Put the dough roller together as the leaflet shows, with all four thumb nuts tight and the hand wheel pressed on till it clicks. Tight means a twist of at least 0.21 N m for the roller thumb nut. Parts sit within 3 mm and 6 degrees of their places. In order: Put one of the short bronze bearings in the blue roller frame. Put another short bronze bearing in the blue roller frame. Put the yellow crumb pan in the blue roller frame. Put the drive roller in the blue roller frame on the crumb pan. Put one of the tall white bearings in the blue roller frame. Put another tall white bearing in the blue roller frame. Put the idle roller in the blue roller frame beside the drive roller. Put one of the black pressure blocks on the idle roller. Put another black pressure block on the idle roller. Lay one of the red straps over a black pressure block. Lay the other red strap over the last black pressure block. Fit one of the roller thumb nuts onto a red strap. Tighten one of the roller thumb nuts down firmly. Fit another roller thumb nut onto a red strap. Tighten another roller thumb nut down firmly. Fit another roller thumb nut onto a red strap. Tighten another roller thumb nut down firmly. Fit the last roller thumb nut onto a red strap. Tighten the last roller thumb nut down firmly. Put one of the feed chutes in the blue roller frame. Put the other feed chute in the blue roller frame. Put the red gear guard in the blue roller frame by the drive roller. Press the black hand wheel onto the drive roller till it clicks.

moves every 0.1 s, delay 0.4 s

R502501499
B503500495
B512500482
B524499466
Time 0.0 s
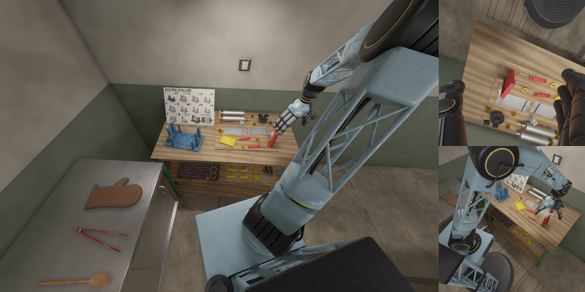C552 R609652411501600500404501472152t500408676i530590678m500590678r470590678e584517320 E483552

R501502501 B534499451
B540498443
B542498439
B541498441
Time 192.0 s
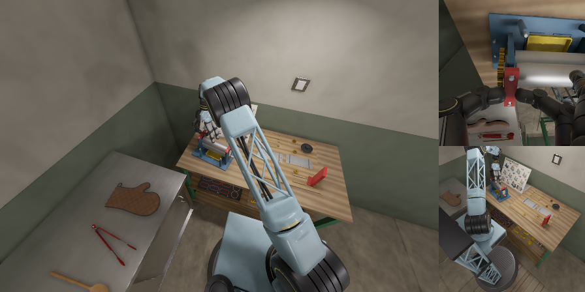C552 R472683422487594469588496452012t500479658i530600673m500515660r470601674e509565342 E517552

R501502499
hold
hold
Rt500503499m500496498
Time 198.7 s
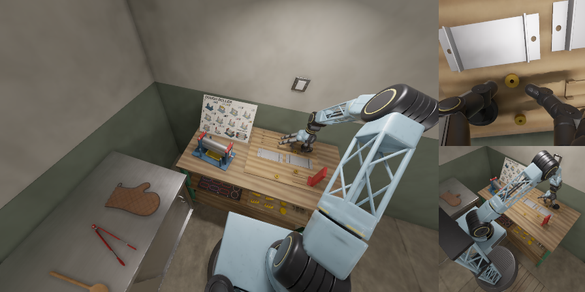C552 R646712413499600499413500549044t500465676i530625657m500532678r470624657e627564331 E517552

R501501500
hold
R501502501
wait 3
R500502500
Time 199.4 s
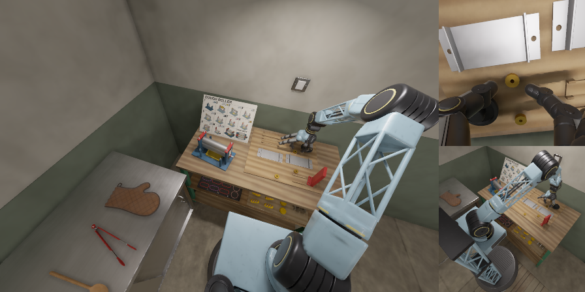C552 R645711414500600499413500549044t500465676i530625657m500532678r470624657e627564331 E517552

R500504500
R501506500
R501507500
R501507500
R501507500
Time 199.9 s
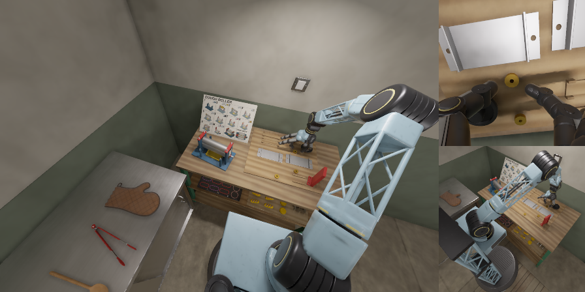C552 R645712414499600499413500549044t500465676i530625657m500532678r470624657e627565332 E517552

R501507500
R501507500
R501507500
R501507499
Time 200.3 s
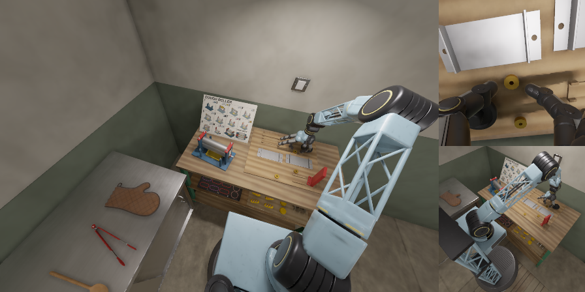C552 R645714414499600499413500549044t500465676i530625657m500532678r470624657e627566332 E517552

R501507499
R501507500
R500507500
R500507500
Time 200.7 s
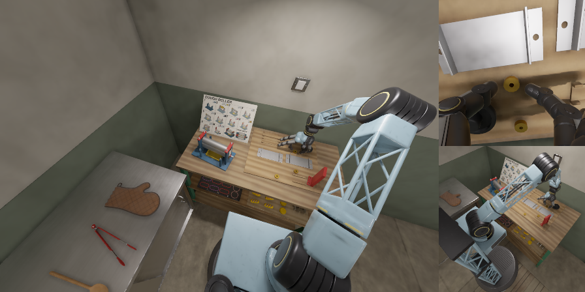C552 R645717414499600499413500549044t500465676i530625657m500532678r470624657e628568333 E517552

R501507500
R501506500
R501501500
hold
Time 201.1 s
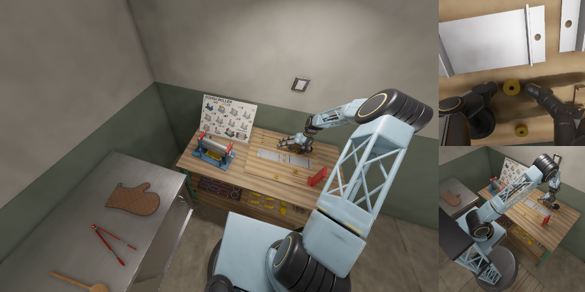C552 R645719414499600499413500549044t500465676i530625657m500532678r470624657e628569334 E517552

hold
hold
hold
hold
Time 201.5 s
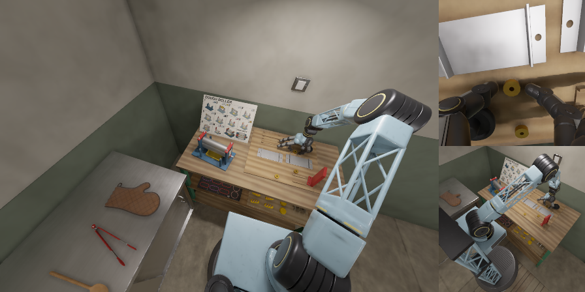C552 R645720414500600499413500549044t500465676i530625657m500532678r470624657e628570334 E517552

Rt500504500m500496500
Rt500506500m500495500
Rm500495500
Rt500506500m500495500
Rt500506500m500495500
Rt500506500m500495500
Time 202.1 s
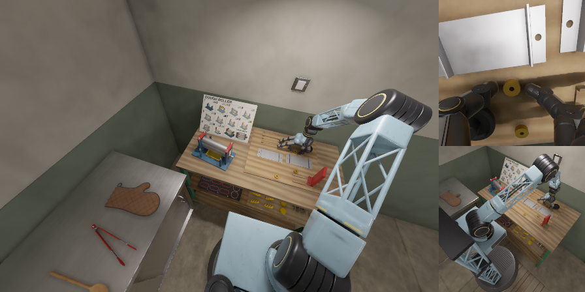C552 R645720414500600499413500549043t500465676i530625657m500532678r470624657e628570334 E517552

Rt500506500m500495500
Rt500506500m500495500
Rt500503499i500499501m500496499r500499501
Rt500506497i500495505m500490496r500495505
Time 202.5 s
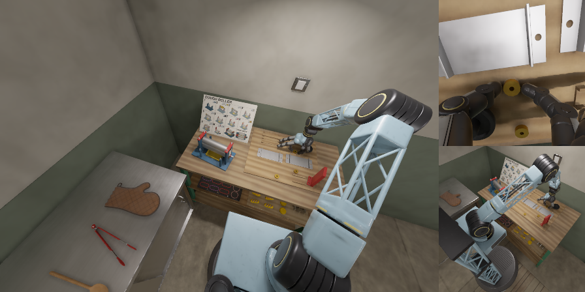C552 R645720414500600499413500549030t500472676i530625657m500525678r470624657e628570334 E517552

Rt500509496i500493506m500485494r500493506
Rt500510496i500493506r500493506
R500497500500499500500t500511497i500492506m500485495r500492506
R500490500500498500500t500510497i500492506r500492506
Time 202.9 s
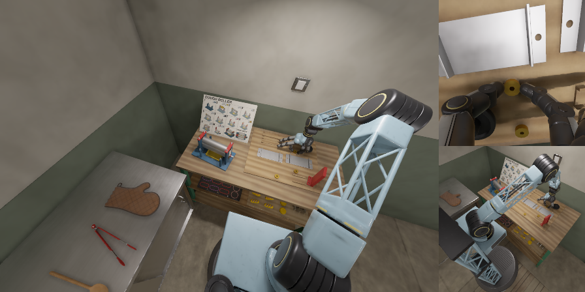C552 R645719414500600499413500549024t500475677i530625657m500523679r470624657e628570334 E517552

R491483499500496500500i500492506r500492506
R476479497500493500500i500492505r500492505
R462477496500483500500i500492505r500493504
R454477495500468500500
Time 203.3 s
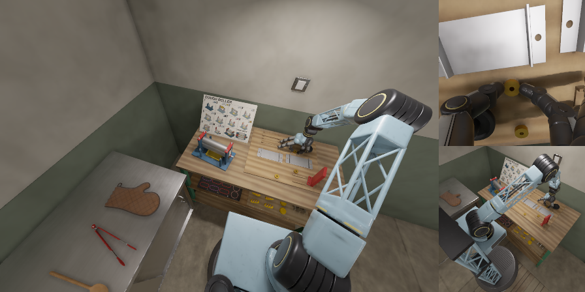C552 R645719414500600499413500549022t500476676i530617664m500522678r470616664e628569334 E517552

R449478494500459500500i500494503r500494503
R444478493500458500500r500494503
R440478494499460500500i500496502r500494503
R439478494499463501500i500495502r500495502
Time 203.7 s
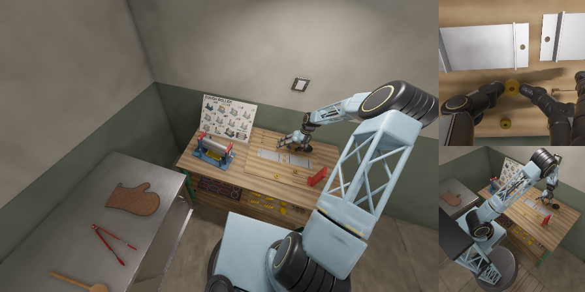C552 R635711413500600500407500536022t500476676i530606671m500522678r470606671e623561332 E517552

R439478493499464501500
R439478493500465501500i500496502r500497501
R438478493500465501500
R439478493499465501500
